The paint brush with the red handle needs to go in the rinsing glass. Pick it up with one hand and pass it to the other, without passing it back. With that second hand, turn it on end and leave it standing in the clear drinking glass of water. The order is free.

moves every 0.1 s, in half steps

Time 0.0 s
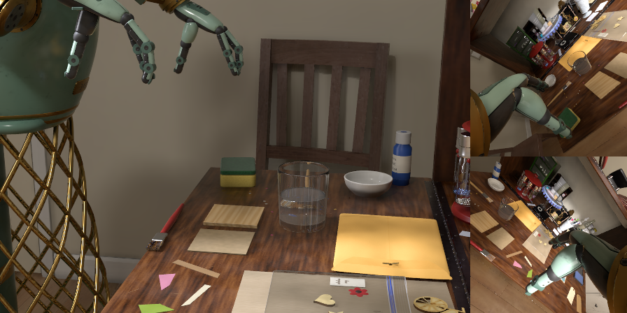C515 R460528467500600500598500482080t513490603i518589604m503590605e441462516 L487539549500600500402500518081t513510603i518411604m503411605e462465601

R499500502 L499500502
Rm500499500
Ri498500500m500484499
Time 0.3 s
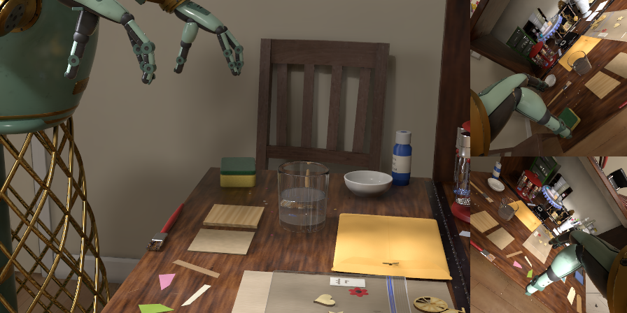C515 R460529467500600500598500482080t513490603i518589604m503589605e442463516 L487539549500600500402500518081t513510603i518411604m503411605e462465601

Ri496500500m500463488
Ri496500500m501453468
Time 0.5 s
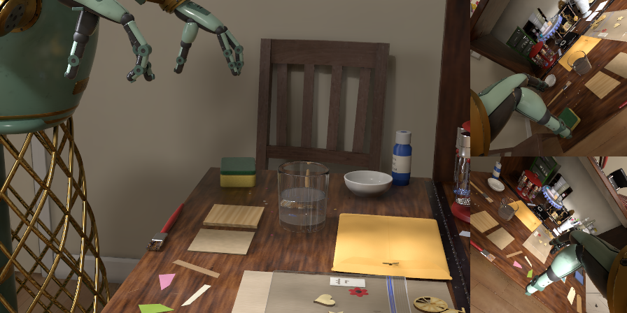C515 R460529467500600500598500482077t513490603i516589604m503571603e442463516 L487539549500600500402500518081t513510603i518411604m503411605e462465601

Ri497500500m502465463
Rm501485474
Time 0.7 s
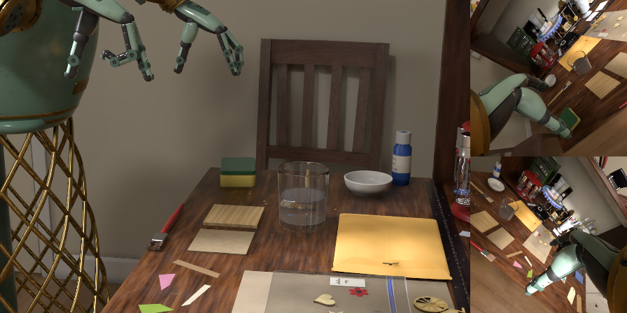C515 R460529467500600500598500482061t513490603i513589604m505538572e442463516 L487539549500600500402500518081t513510603i518411604m503411605e462465601

Rm501496489
Rm500499494
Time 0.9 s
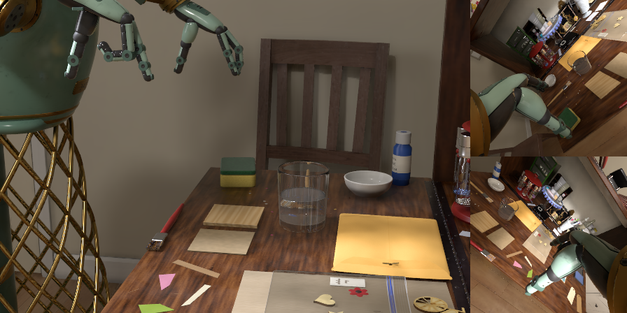C515 R460529467500600500598500482060t513490603i513589604m505537566e442463516 L487539549500600500402500518081t513510603i518411604m503411605e462465601

Rt500501500m500500496
R505516511t500508501i500492501
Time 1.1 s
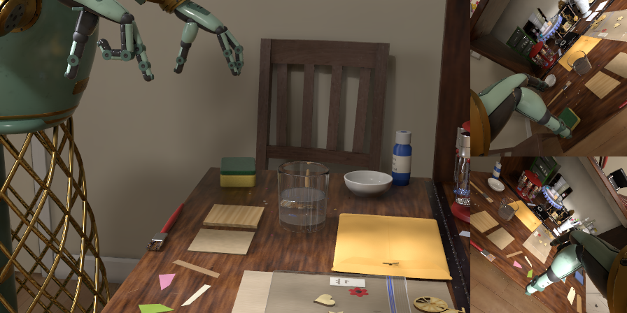C515 R460529467500600500598500482059t513491603i513588604m505537563e442463516 L487539549500600500402500518081t513510603i518411604m503411605e462465601

R518542524502500501500t500511498i500489497
R528562536504500501500t500513492i500486490
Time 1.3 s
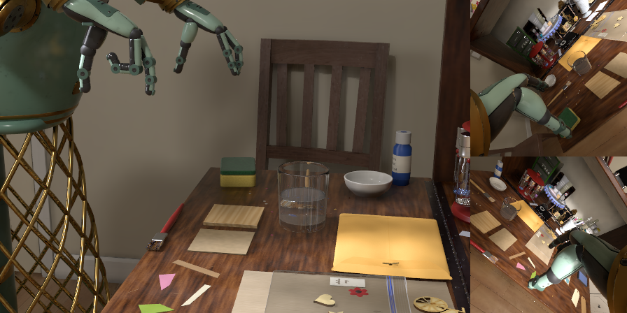C515 R463535470499600502598501482045t513499603i513578603m505537563e444464517 L487539549500600500402500518081t513510603i518411604m503411605e462465601

R532574544504500501500t500513487i500488487e527522500
R531582548504500501500t500510489i500490490e516514488
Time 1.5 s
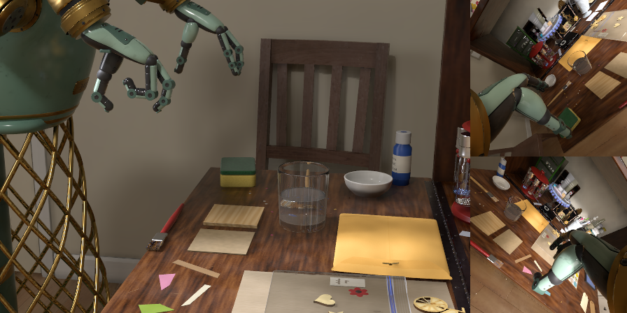C515 R467544475499600503598502482033t513508595i513569594m505537563e447466517 L488539549500600500402500518081t513510603i518411604m503411605e462465601

R528582553506500500500t500511494i500490496e517516479
R524582554508500500500t501510497i501491499e528526479
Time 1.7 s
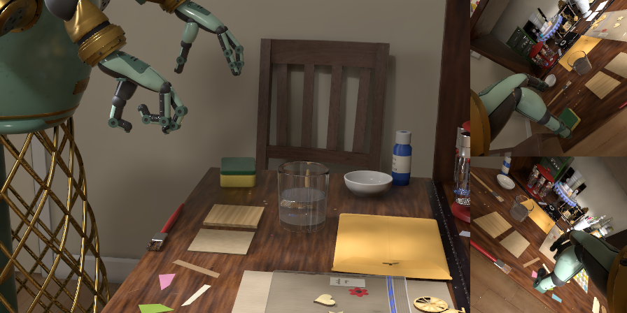C515 R470553481498600506598503482024t513513591i513564592m505537563e448468515 L487539549500600500402500518081t513510603i518411604m503411605e462465601

R520582555506500500500t501506499i501495500e540542488
R516582558506500500500i500495500e543550491
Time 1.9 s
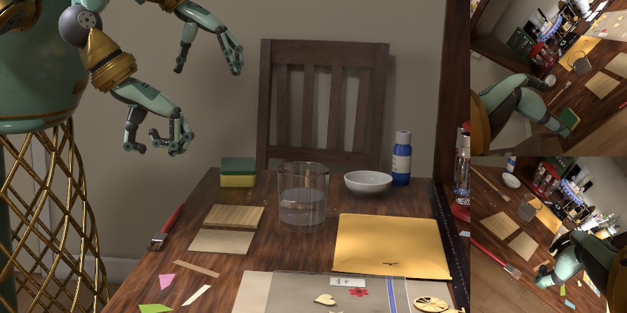C515 R473563487498600509598504482018t514517591i514560592m505537563e453472514 L487539549500600500402500518081t513510603i518411604m503411605e462465601

R513582559509500502500i500497500e542556494
R506576556e536558495
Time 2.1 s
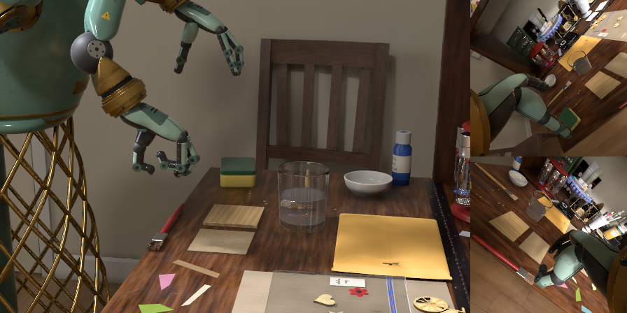C515 R474572493497599512598506482017t514518591i514558592m505537563e457479513 L488539549500600500402500518081t513510603i518411604m503411605e462465601

R499568554506500500500t500503500e530554497
R494558549506500500500t500502499i501497499m500500499e525552500
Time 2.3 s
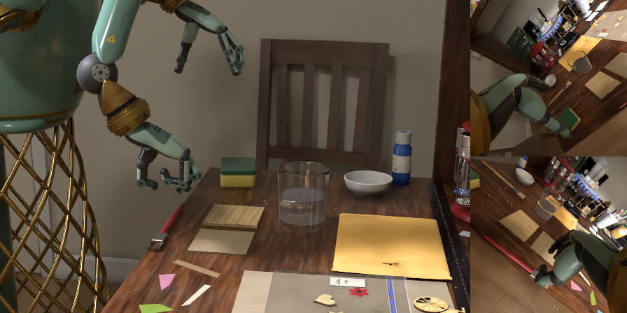C515 R474578498496599513598506482016t514518591i514558592m505537563e461485513 L488539549500600500402500518081t513510603i518411604m503411605e462465601

R491550546506500500500t500507498i501492497m500500498e519544495
R491534531t500502499i500497499m500500499e512528489
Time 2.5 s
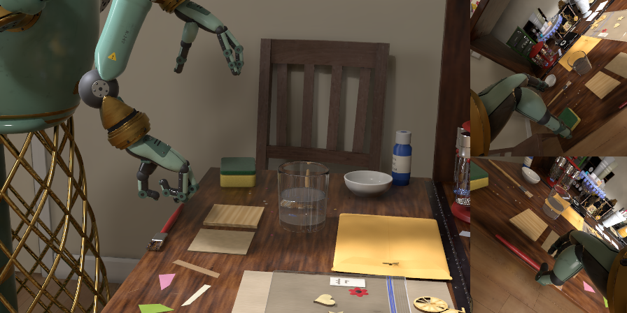C515 R473585503496599516598507482010t514522589i515553590m505537561e463490513 L487539549500600500402500518081t513510603i518411604m503411605e462465601

R495514514t500501501i499503501m500500501
Rt500499501
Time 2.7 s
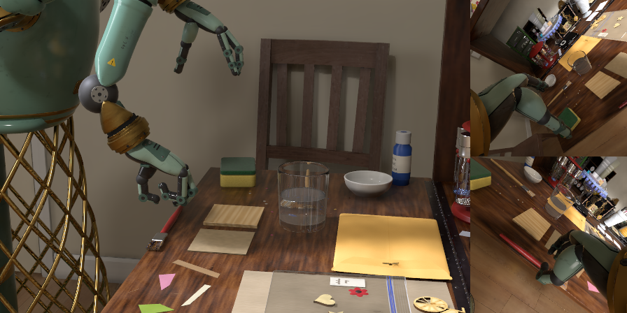C515 R473586504496599516598507482011t514522590i514556591m505537562e464491512 L487539549500600500402500518081t513510603i518411604m503411605e462465600

hold
Ri500501500
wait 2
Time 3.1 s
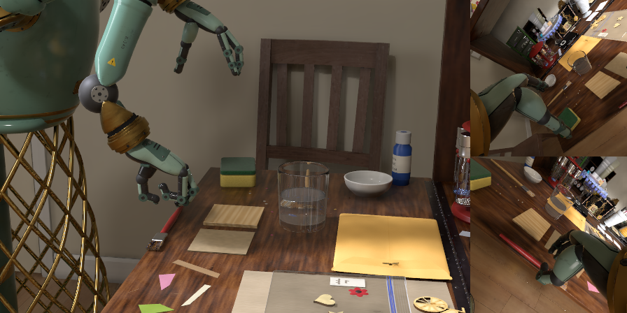C515 R473586504496599516598507482012t514522590i514558591m505537563e464491512 L487539549500600500402500518081t513510603i518411604m503411605e462465600

hold
hold
R499516502
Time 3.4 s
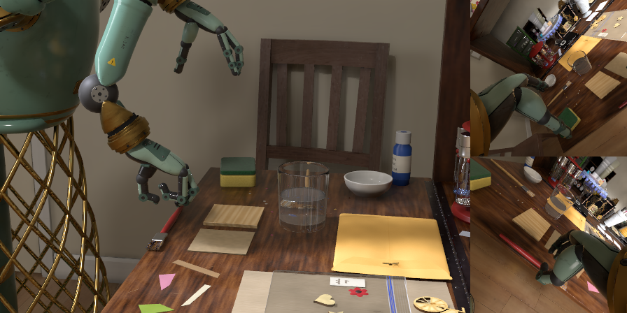C515 R473586504496599516598507482012t514522590i514558591m505537563e464491512 L487539549500600500402500518081t513510603i518411604m503411605e462465600

R499532502502498500500
R498536500
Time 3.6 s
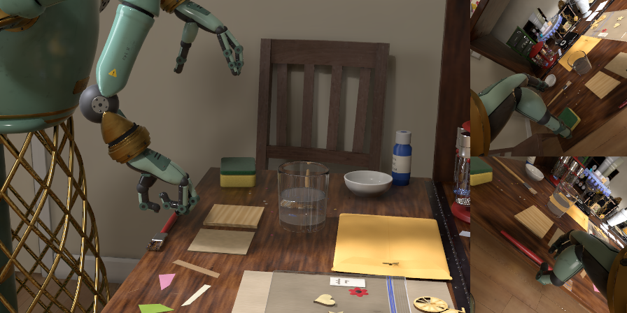C515 R473590504496598517598507483012t514522590i514558591m505537563e465495511 L487539549500600500402500518081t513510603i518411604m503411605e462465600

R498532500500500500500
R499526502
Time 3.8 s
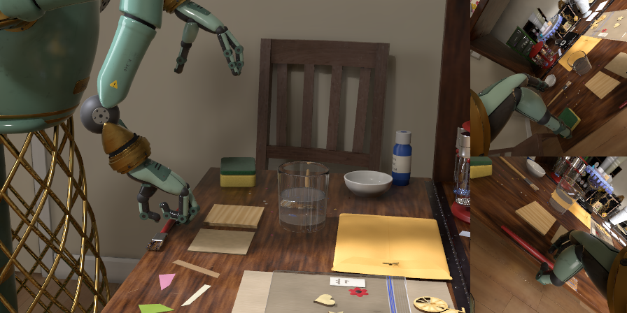C515 R473594504496598517598507483012t514522590i514558591m505537563e465499510 L488539549500600500402500518081t513510603i518411604m503411605e462465600

R499518502
R499508502 L497500503
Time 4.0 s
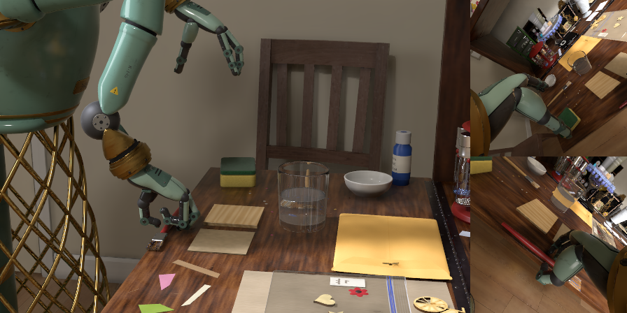C515 R473595504496598517598507483012t514522590i514558591m505537563e466501510 L487539549500600500402500518081t513510603i518411604m503411605e462465600

hold
R496500501
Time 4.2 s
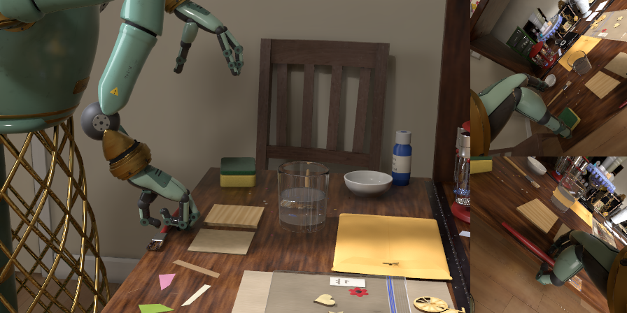C515 R473595504496598517598507483012t514522590i514558591m505537563e466501510 L487539549500600500402500518081t513510603i518411604m503411605e462465600

hold
Rt500504500i500496500
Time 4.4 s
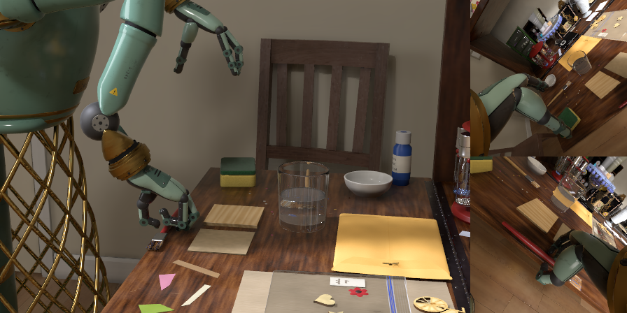C515 R473596504496598517598507483012t514522590i514557591m505537563e466502510 L487539549500600500402500518081t513510603i518411604m503411605e462465600

R500502502t500505500i500495500
R500504502
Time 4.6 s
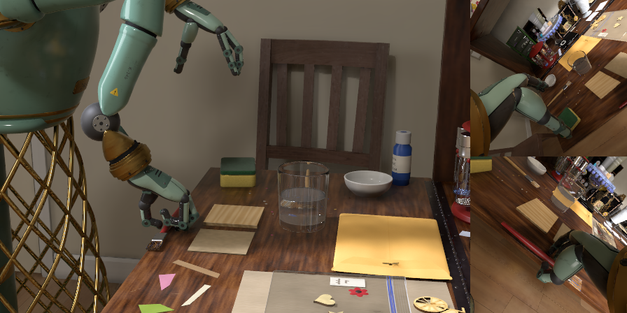C515 R473596504496599517598507483007t514525590i515554591m505537563e466502510 L487539549500600500402500518081t513510603i518411604m503411605e462465600

Ri501495500
hold
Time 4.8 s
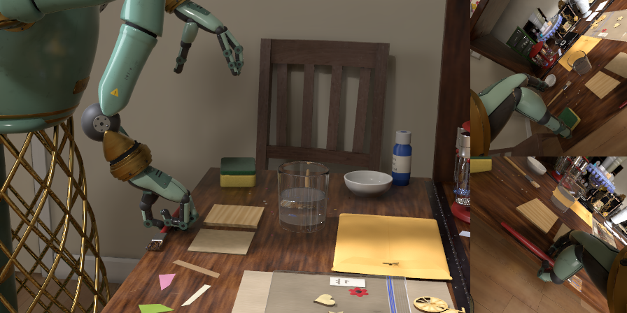C515 R473596504496599517598507483005t514527590i515553591m505537563e466502510 L487539549500600500402500518081t513510603i518411604m503411605e462465600

Rt500501500i500496501
Rt500502500i500496501
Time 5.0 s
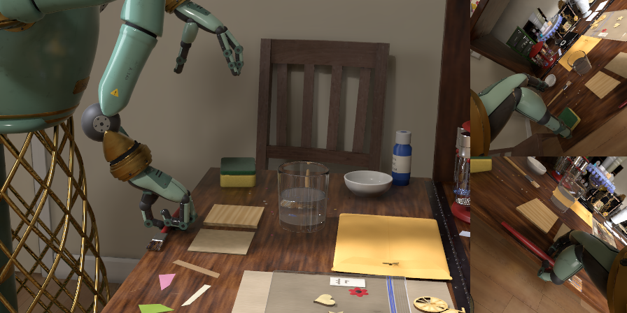C515 R473596504496599517598507483003t514527590i515549591m505537563e466502510 L487539549500600500402500518081t513510603i518411604m503411605e462465600

Ri500496501
Rt500503500i500495500
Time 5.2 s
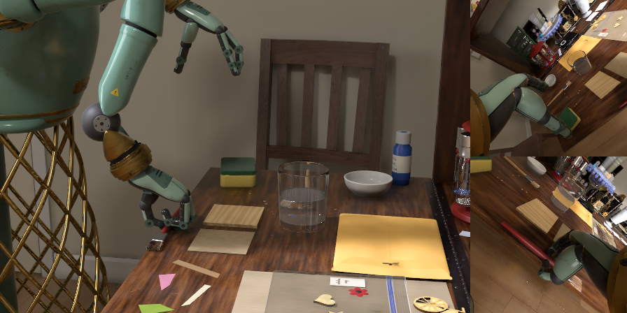C515 R473596504496599517598507483001t514528591i515548592m505537563e466502510 L487539549500600500402500518081t513510603i518411604m503411605e462465600

Rt500500499i500499499m500500499 Li499500500m500507500
Rt500501499i500499499m500500498 Li497500500m500525495
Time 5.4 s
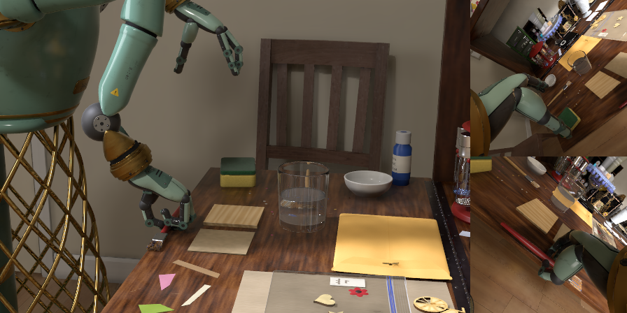C515 R473596504496599517598507483001t514528591i515547591m505537562e466502510 L487539549500600500402500518081t513510603i517411604m503415605e462465600

Rt501503499i501498499m500500497 Li496500500m501544478
R496502501t501503499i500498500m500500497 Li496500500m502543461
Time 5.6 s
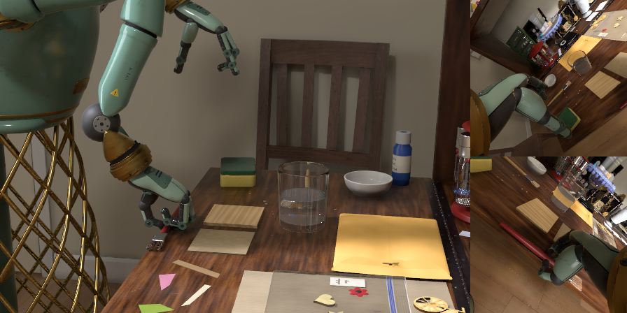C515 R473596504496599517598507483001t514528590i516547591m505537560e466502510 L487539549500600500402500518068t513510603i515411604m505448592e462465600

Rm500500497 Li498500500m500525465
Lm500508483
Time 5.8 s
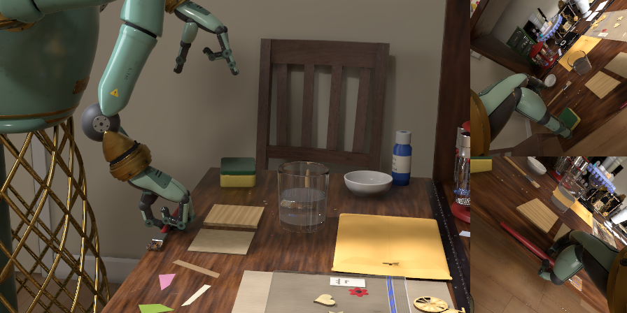C515 R473596504496599517598507483001t515528590i515547591m505537558e466502510 L487539549500600500402500518061t513510603i513412604m505462567e462465600

Lm501502492
hold
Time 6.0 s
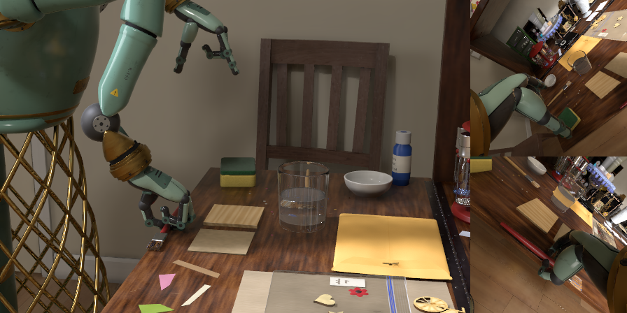C515 R473596504496599517598507483001t515528590i515547591m505537558e466502510 L487539549500600500402500518061t513511603i513411604m505463564e462465600

Ri500498499
R498500500t501505498i501495498m500500499 L498500500498504499500t500495501i499505501
